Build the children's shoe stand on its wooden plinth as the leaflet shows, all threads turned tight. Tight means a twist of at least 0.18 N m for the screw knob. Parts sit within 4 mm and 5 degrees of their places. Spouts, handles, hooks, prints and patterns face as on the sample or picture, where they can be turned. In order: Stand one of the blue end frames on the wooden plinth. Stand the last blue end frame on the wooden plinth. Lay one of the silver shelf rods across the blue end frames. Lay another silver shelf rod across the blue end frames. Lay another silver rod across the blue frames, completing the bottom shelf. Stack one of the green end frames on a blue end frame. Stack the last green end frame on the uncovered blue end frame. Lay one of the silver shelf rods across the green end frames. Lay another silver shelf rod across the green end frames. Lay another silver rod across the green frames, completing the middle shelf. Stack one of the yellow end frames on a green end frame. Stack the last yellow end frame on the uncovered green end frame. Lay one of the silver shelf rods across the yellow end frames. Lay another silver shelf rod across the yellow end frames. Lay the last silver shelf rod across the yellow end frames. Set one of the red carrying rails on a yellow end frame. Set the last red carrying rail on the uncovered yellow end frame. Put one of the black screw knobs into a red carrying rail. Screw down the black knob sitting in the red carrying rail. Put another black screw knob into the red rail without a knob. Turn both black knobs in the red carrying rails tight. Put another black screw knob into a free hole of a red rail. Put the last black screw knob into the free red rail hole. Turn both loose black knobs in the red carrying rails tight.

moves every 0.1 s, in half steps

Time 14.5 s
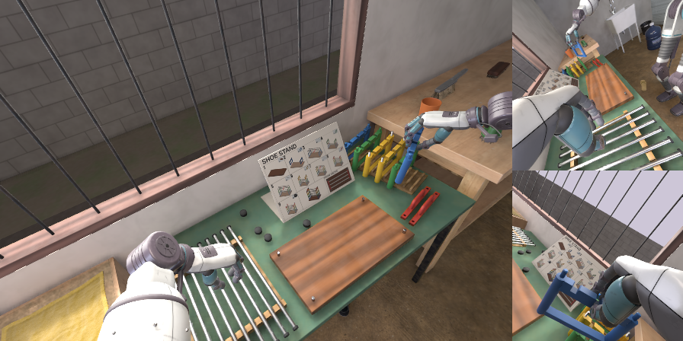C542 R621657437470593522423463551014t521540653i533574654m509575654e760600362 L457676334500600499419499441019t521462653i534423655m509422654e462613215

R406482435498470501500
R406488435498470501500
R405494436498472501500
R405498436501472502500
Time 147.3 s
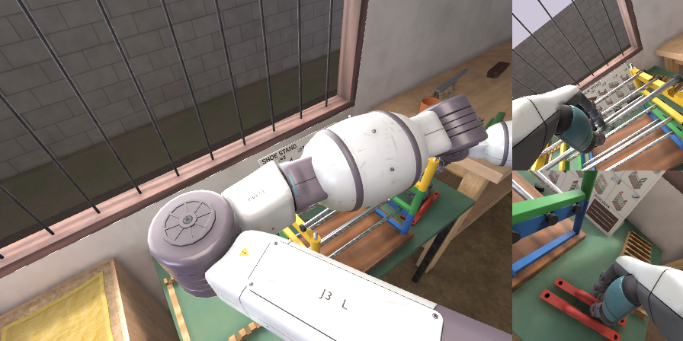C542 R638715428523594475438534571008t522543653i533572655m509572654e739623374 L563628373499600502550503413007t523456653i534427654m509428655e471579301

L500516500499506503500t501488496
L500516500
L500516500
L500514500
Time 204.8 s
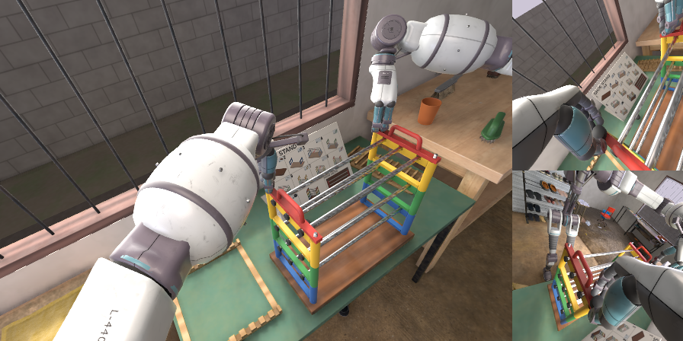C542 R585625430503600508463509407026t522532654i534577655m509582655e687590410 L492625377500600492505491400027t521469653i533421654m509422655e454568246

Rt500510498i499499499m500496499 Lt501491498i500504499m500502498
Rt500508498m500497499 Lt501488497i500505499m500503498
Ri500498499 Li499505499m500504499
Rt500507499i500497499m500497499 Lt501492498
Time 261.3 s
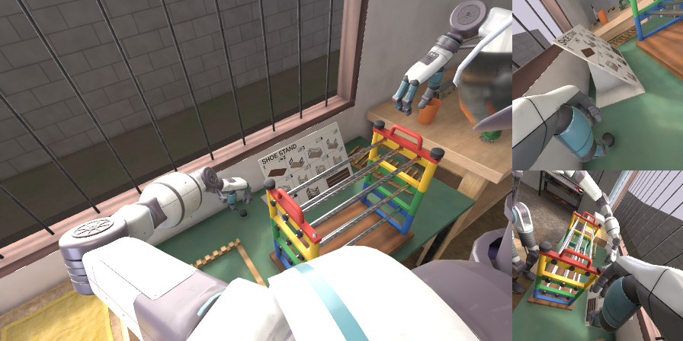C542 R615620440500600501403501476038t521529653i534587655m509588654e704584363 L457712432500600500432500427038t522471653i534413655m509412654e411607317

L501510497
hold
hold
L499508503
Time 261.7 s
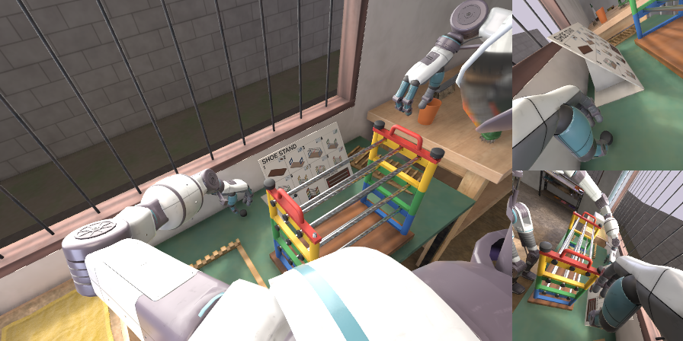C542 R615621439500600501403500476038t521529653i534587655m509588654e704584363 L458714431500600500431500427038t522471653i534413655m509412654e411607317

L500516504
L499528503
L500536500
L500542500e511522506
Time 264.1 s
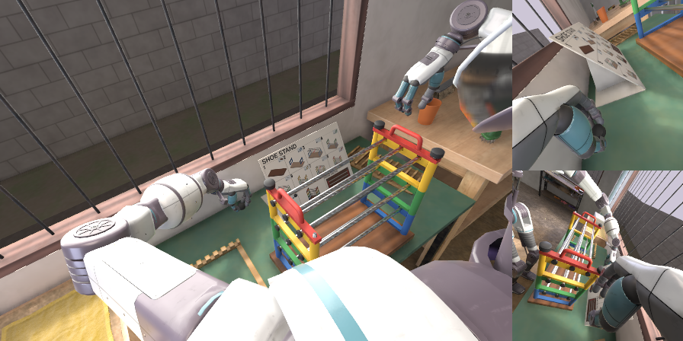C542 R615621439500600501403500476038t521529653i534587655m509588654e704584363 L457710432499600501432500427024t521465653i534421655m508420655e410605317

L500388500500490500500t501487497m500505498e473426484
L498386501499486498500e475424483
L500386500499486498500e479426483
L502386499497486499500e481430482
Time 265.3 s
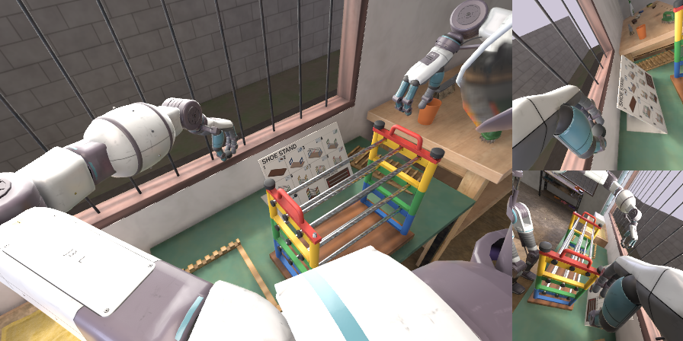C542 R615621439500600501403500476038t521529653i534587655m509588654e704584363 L457638432500600501457501410023t521464653i534421655m509421654e401563306

L503388501500488500500e501450488
L499386503500490500500e504450489
L500394500500492500500e506456493
L500420500e505468496
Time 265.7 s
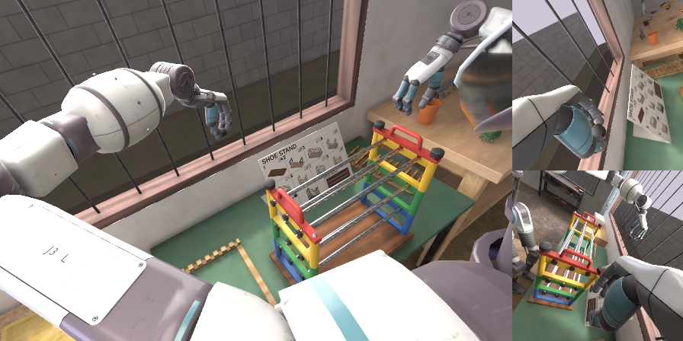C542 R615620439500600501403500476038t521529653i534587655m509588654e704584363 L457615432500600501464501407023t521464653i534421655m509421654e401553303

L500444500
L500470500
hold
hold
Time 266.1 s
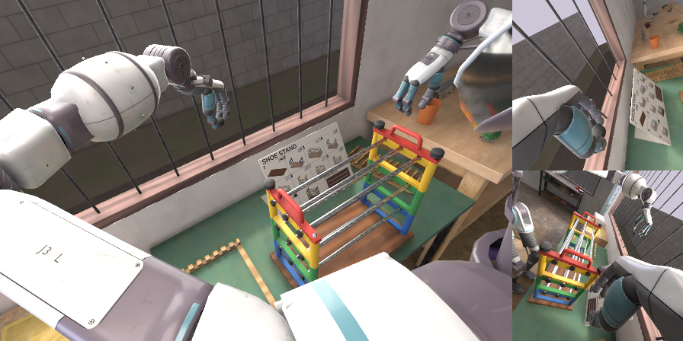C542 R615621439500600501403500476038t521529653i534587655m509588654e704584363 L457607432500600501464501407023t521464653i534421655m509421654e402550303

hold
hold
B497497501
B491493504
B485487507
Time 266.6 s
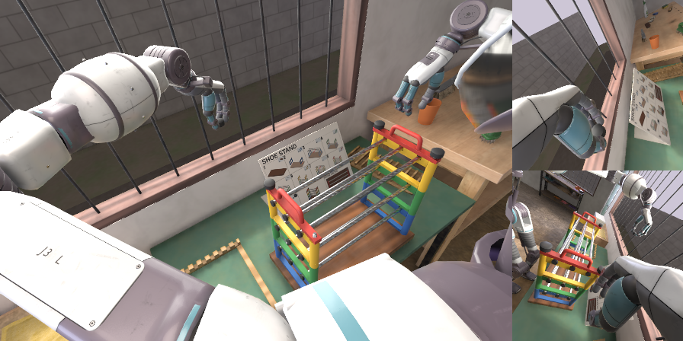C542 R615621439501600501403501476038t521529653i534587655m509588654e705584363 L457608431500600501465501406023t521464653i534421655m509421654e403551301

B479482509
B473477511
L505496498 B468473514
B464470516
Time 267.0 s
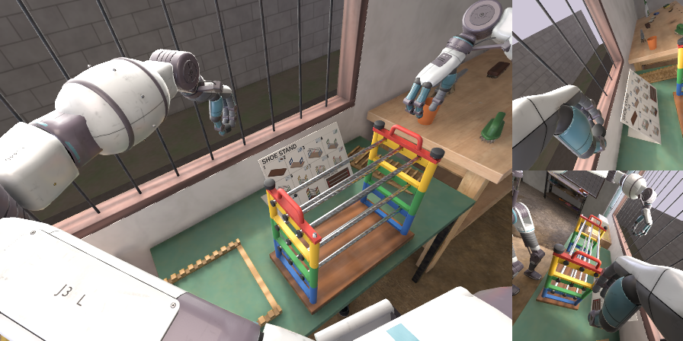C542 R622621433500600501404501473038t521529653i534587655m509588654e714584360 L465608421500600501468501405023t521464653i534421655m509421654e414551289

B461467517
B459464518
B457462520
B455461520
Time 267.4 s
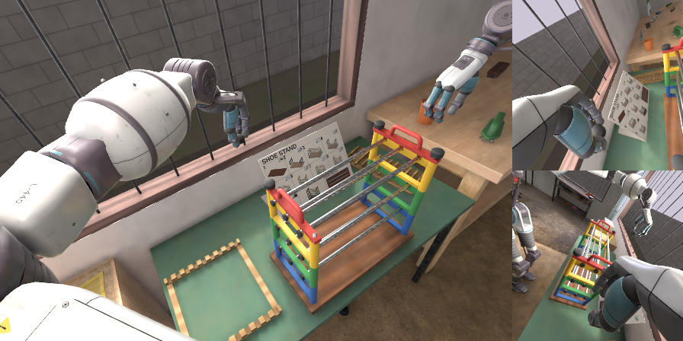C542 R632620425500600501405501468038t521529653i534587655m509588654e728584357 L476608404500600501473501404023t521464653i534421655m509421654e432551270

B454461520
B455461520
B457462519
B459465518
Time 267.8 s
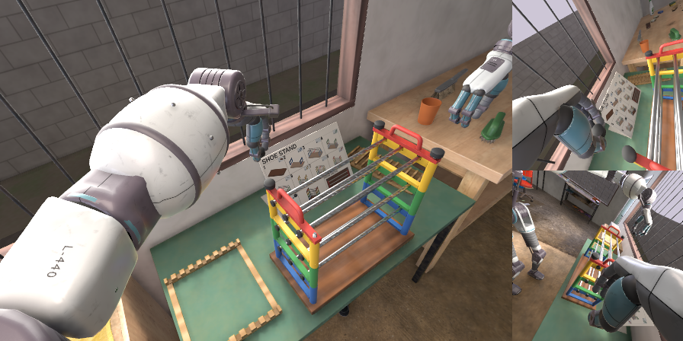C542 R645620416500600501407500462038t521529653i534587655m509588654e744584354 L490607386500600501478501402023t521464653i534421655m509421654e454551250

B462468517
B466471515
B471474513
B476479511
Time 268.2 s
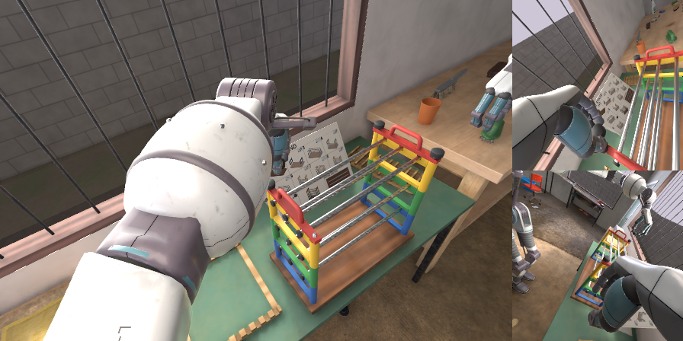C542 R655620410500600501409500458038t521529653i534587655m509588654e757584352 L502607373500600501483501402023t521464653i534421655m509421654e472551236

B481484509
B487489506
B493495503
hold
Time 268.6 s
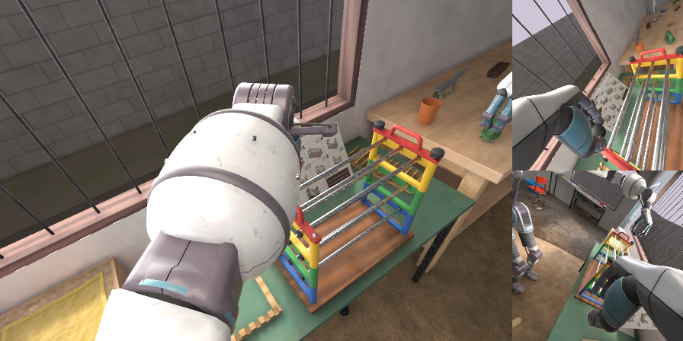C542 R659620408500600501410500456038t521529653i534587655m509588654e762584352 L507607368499600501485501401023t521464653i534421655m509421654e479551230

hold
hold
hold
hold
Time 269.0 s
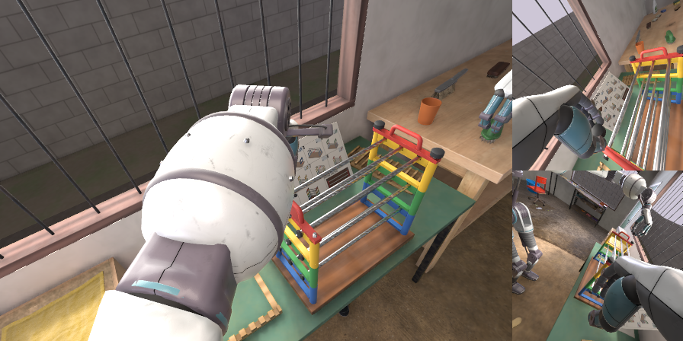C542 R658621408500600501410501456038t521529653i534587655m509588654e762584352 L505608368500600501485501401023t521464653i534421655m509421654e479551230

hold
hold
hold
R496500500 L499502498
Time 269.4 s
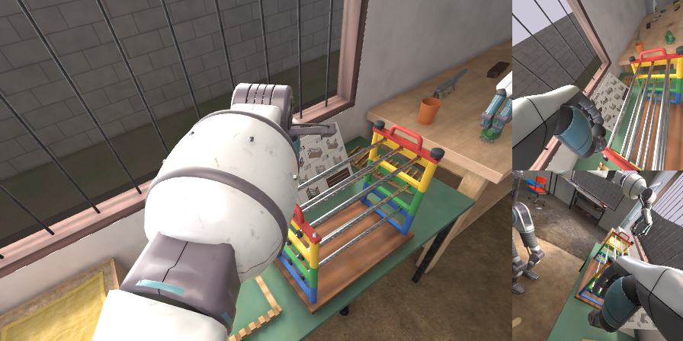C542 R659621408500600501410500456038t521529653i534587655m509588654e762584352 L506607368500600501485501401023t521464653i534421655m509421654e479551230

R481496493 L505502482
R462492484500496500500 L512502464500504500500
R435488473501490497500 L520506438500510500500
R412484466503482497500 L524512418500514500500e488512431
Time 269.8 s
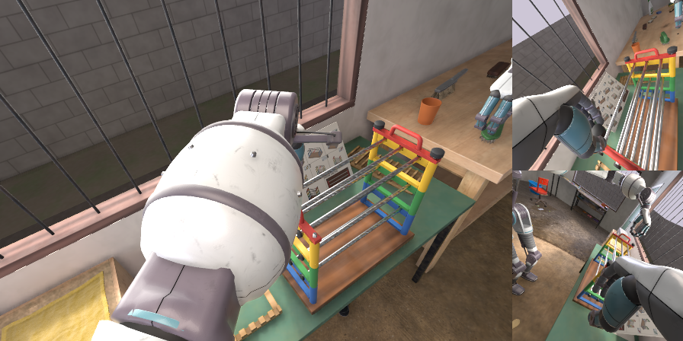C542 R651619405501600501411501454038t521529653i534587655m509588654e757585355 L509608361499600501481501402023t521464653i534421655m509421654e477552223

R398482461502478495500 L527516404500518500500e489514419
R395484458502476495500 L528518403497520499500e491516418
R398484459505474496500 L527526411497518499500
R400488460505474496500e410500548 L526536422497516499500
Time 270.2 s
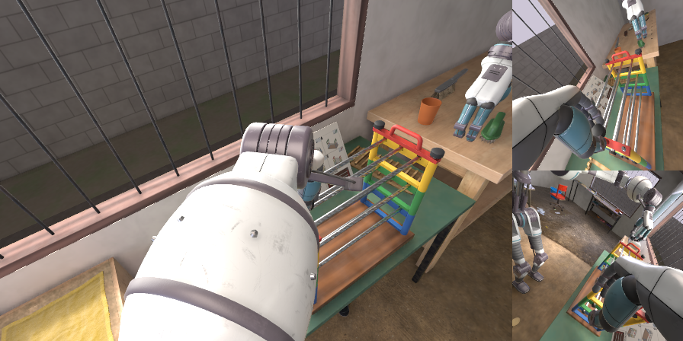C542 R630616397504600504421505439038t521529653i534587655m509588654e741587366 L514612342499600501469501405023t521464653i534421655m509421654e475555207

R401492462503476497500e407498542 L519540450497510499500
R406502464503480497500e411502536 L509536476
R428520473501488497500 L502524495499502498500
R455540483500494500500
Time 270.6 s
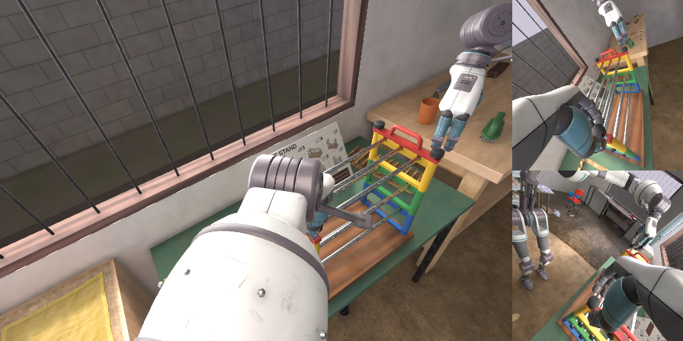C542 R611616390506600506431509429038t521529653i534587655m509588654e723587373 L516619334499600500465500406023t521464653i534421655m509421654e475559201

R481544493
R499540498
R504526498500500500500
R502510499
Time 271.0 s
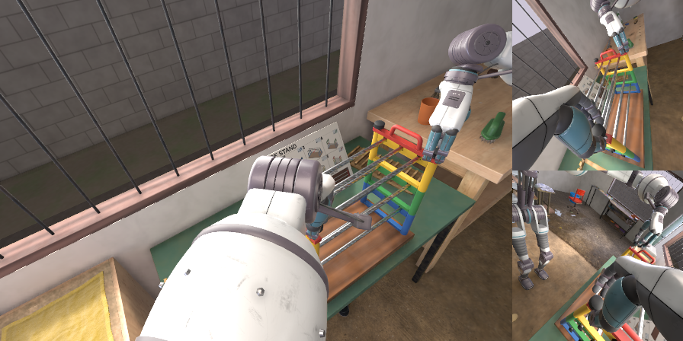C542 R609624389506600506431509428038t521529653i534587655m509588654e722591373 L517619335499600500464500407023t521464653i534421655m509421654e475559201

hold
hold
hold
hold
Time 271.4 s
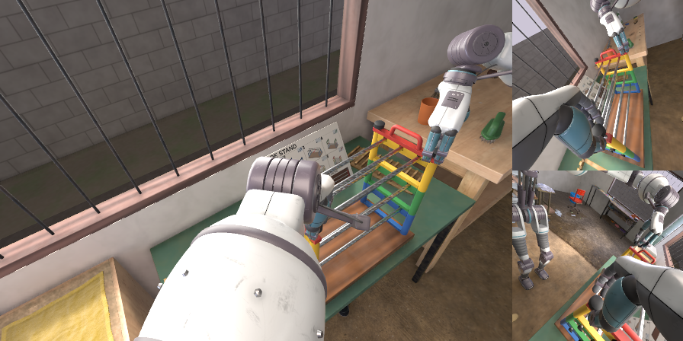C542 R609624389506600506431509428038t521529653i534587655m509588654e722591373 L516619335499600500464500407023t521464653i534421655m509421654e475559201

hold
R501500502
hold
hold
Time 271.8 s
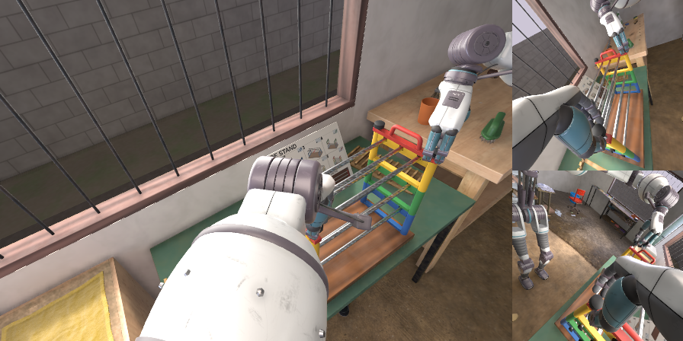C542 R609624389506600506431509428038t521529653i534587655m509588654e722591373 L517619335499600500464500407023t521464653i534421655m509421654e475559201

hold
hold
L500506500501500502500
L500514500
L500520500499500503500
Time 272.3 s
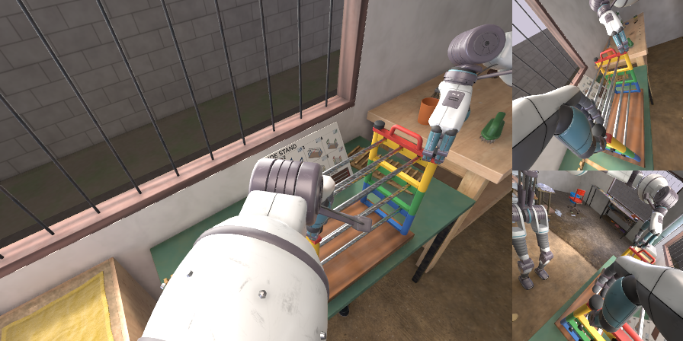C542 R609624389506600506431509428038t521529653i534587655m509588654e722591373 L517620335498600501464500407023t521464653i534421655m509421654e475560201

L500520500
L501516502
L500514500t502487497i499508498m500506497
L500512500
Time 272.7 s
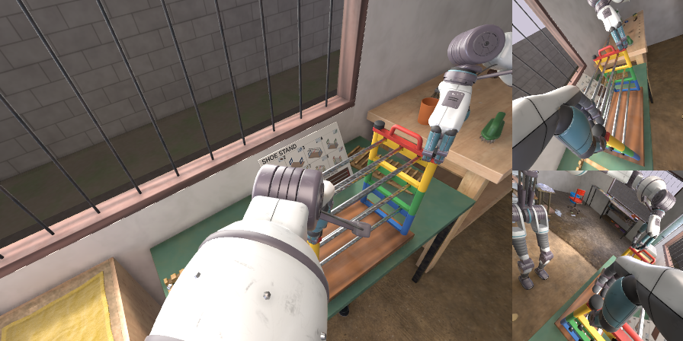C542 R609624389506600506431509428038t521529653i534587655m509588654e722591373 L517624335498600500464499407023t521464653i534421655m509421654e475561202

L500512500
L500508500
hold
R500502500
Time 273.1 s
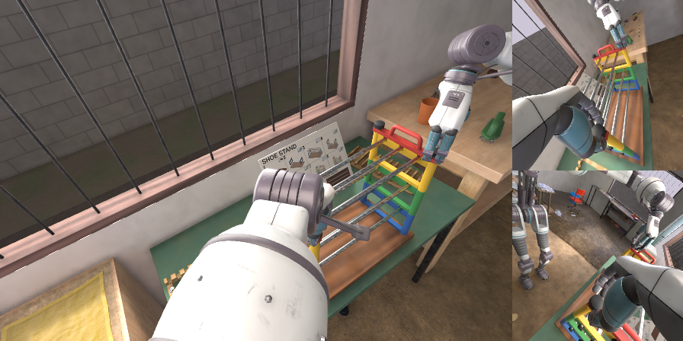C542 R609624389506600506431509428038t521529653i534587655m509588654e722591373 L516625335498600500464499407023t522465653i534421655m509421654e475561202

hold
R500500500500494500500t501502500i500498500m500499500
R500498500500466500500t501503500i500499500 L500502500
R499500498500436500500t501506499i500497500m500497500e449498514
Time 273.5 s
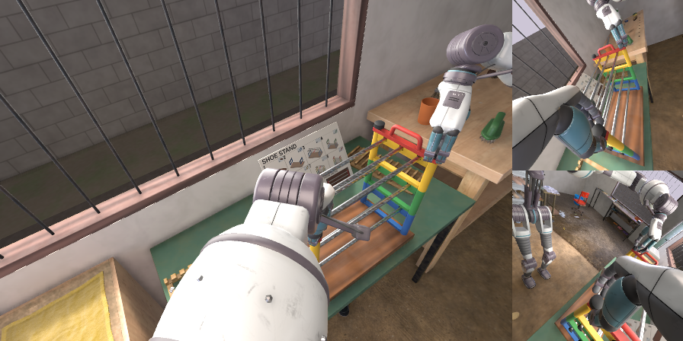C542 R609624389505600507438508422035t521531653i534586655m509587654e720591374 L517625335498600500464499407023t522465653i534421655m509421654e475561202

R499500498500424500500t500501500i500499500m500501500 L498502501
R500498500500424500500t500499500i500499500m500499500 L498502501500502500500
R502500499501424497500i500496500m500496500e443480515 L500502500500506500500
R502500499501430497500i500495500e454452515 L500502500500512500500
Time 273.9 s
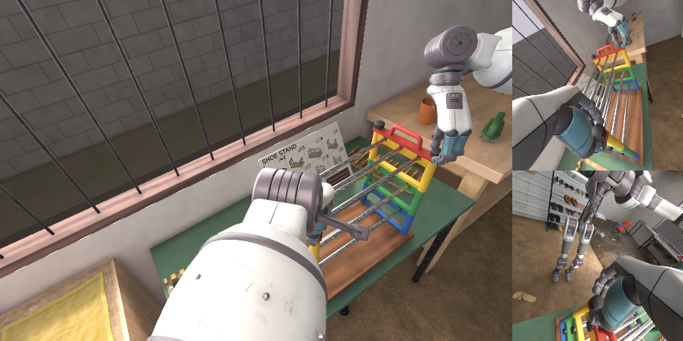C542 R609625389500600509488509401032t521532653i534584655m509585654e708590377 L516625335498600500463499407023t522465653i534421655m509421654e475561202

R500498500501452497500i500495500m500495500e472450511 L500502500500532500500
R500500500499476498500i500495500m500495500 L499502498500556500500i498507498m500505499
Ri500495500m500495500e496486502 L500502500500572500500e499514540
R501500502500500500500i500495500m500495500 L501502502500580500500
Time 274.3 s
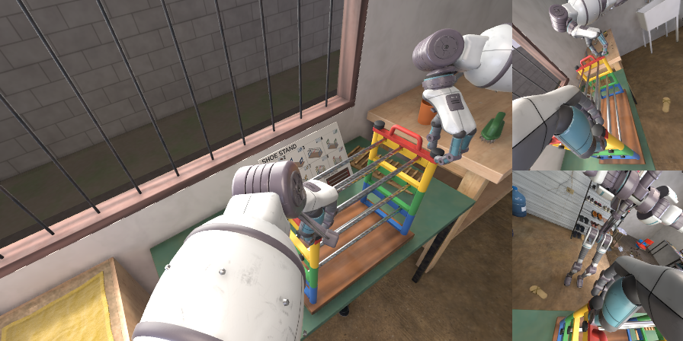C542 R609625388499600508511508401027t521531653i534577655m509579654e704583378 L516626335497600501433499425023t522464653i533421655m509421654e474564207

Rt500501500i500499500m500499500 L501502502498586501500
R501504502500504500500t500506499i499498499m500499499 L498502501498596501500e505514588
R499502503500514500500t501511498i499497498m500497498 L498502501497606499500
R499502503500538500500t501513497i499495498m499495498 L499502503497612499500e518502615
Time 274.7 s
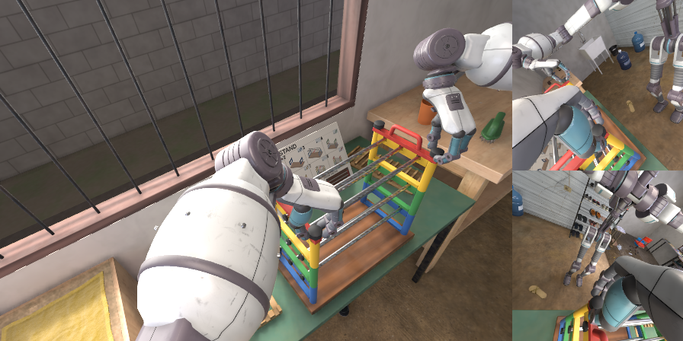C542 R609625389499600509506509401024t521532653i533576654m509578654e705583378 L516626335498600503401499484023t522465653i533421655m509421654e475567223

R498500501500564500500 L501502502496612502500t501491498i499505499m500503499
R500500500500588500500t501511498i499493499m500494498e569500484 L501502502497602503500t500497500i500502500m500501500e526494600
R501500502501602502500m500494498 L503502501496586502500t500501500i500499500m500499500
R501500502501608502500e593494473 L500502500496554502500
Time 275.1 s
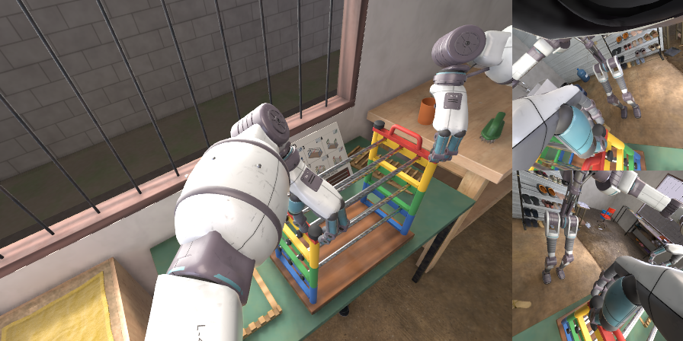C542 R609625389505600508451510413023t521533653i534576655m509578654e718583375 L517626335500600503415499553025t522466654i534420655m509421654e480567242

R498500501499608503500 L500504500497524503500i500499500m500499500
R496500502500604504500 L497502499499504503500t500501500i500499500m500498500
R498500501502600504500t501509498i499496498m500496498e576484469 L497500499499492503500t500503500i500496500m500496500
R501500502501594502500t500504499i500498499m500498499 L500500500501468502500t500505500i500496500m500494500e493494475
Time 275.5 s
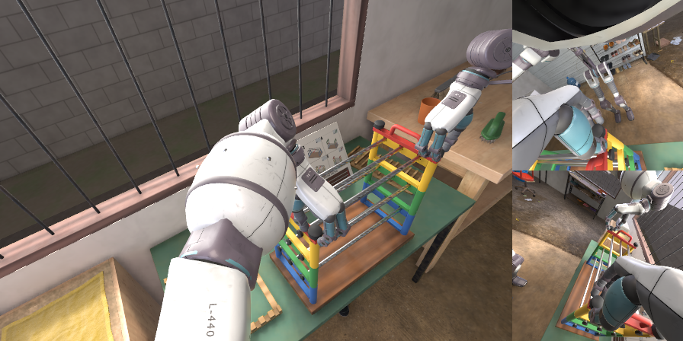C542 R609625389509600503405509470023t521533653i534575655m509577654e733581370 L517626335500600502420498560029t522468654i533418655m509418654e480567245

R501500502501584502500t500499500i500501500m500501500 L503498501501440502500t500503500i500496500m500497500
R501500502502558504500 L500496500502416504500t499500500e480494428
R499502498502528504500i500501500m500501500 L499500498500400504500
R499500498501506502500t500499500i500501500m500501500 L500498500502394504500e480494404
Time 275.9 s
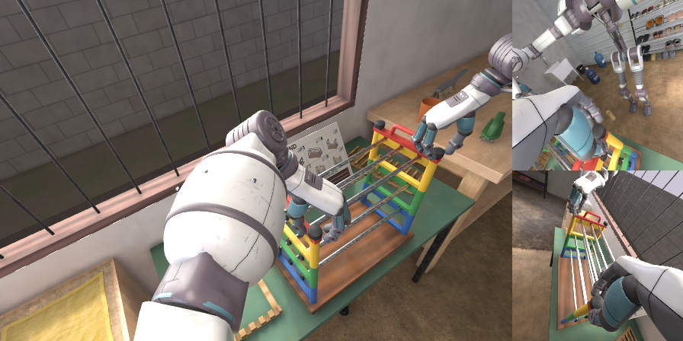C542 R609625389508600499401508512026t521531653i534577655m509579654e740579367 L517626335495600501401495509035t521470654i533415655m509415654e477566232

R500500500500494500500t500497500i500503500m500503500 L501498502502392504500
R500500500500472500500t500496500i500505500m500505500 L502498504501398502500e490482412
R502500499500450500500m500504500 L502498504501404502500
R501502502500432500500t501500500i500505500m500503500 L502498504501412502500
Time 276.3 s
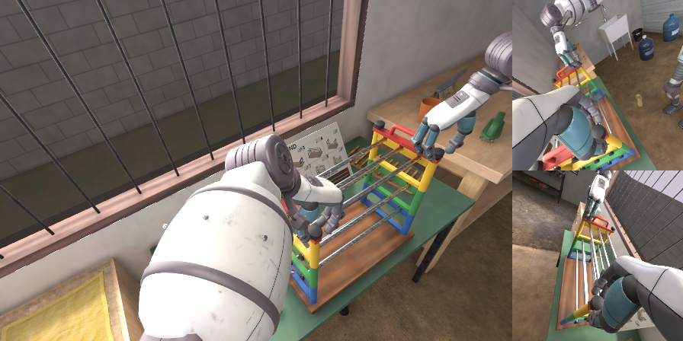C542 R609625389508600501401508493034t520528653i534581655m509584654e738579368 L517626335493600495420492441035t521470654i533415655m509415654e475562216

R500502500500420500500t501502500i500504500 L499500503501420502500e500478452
R497502499499408498500t501503500 L499500503500434500500t500496499i500504499m500502500
R497498499499400498500e424508531 L499498503502458499500t500493499i500506499m500504500
R499500498499394498500 L498500501502480499500t500498500i500505500m500504500
